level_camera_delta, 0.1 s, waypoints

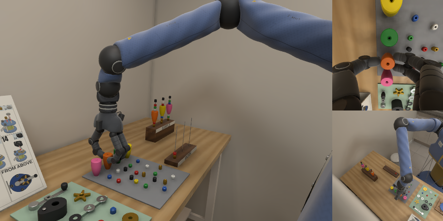R -184 356 710, 1 100 0, 88 -1 -47, 28, tips 0 -28 159, 15 22 160, -15 23 160. Base. Camera 393, 2 22 97, 100 -7 0

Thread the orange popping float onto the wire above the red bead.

R500500500500500501498t500502499i500501500m500499500 B500500500
